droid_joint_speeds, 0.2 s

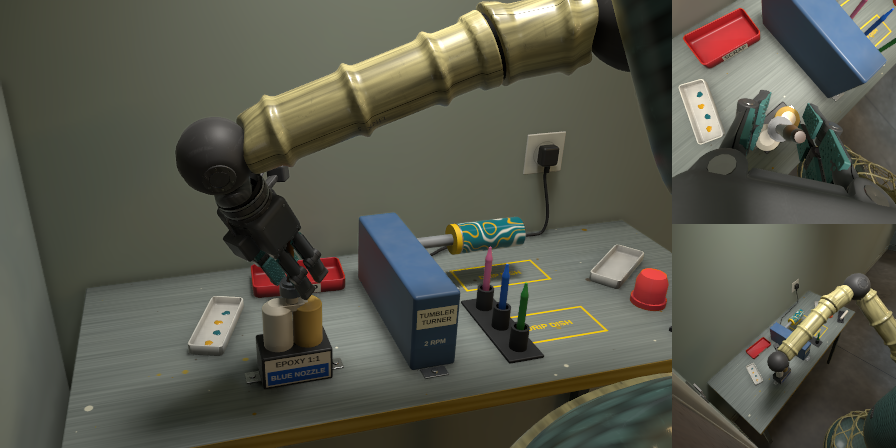R joints 126 15 63 103 103 94 -38, 703 -8 164, 21 -47 -86, -91 -41 0, 45. Torso joints 490. Camera -46 263 613, 83 -37 -43, -41 -91 -1

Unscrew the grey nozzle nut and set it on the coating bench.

[-0.03, -0.25, -0.23, -0.60, 0.98, 0.39, 1.47, 0.60, 0.000]
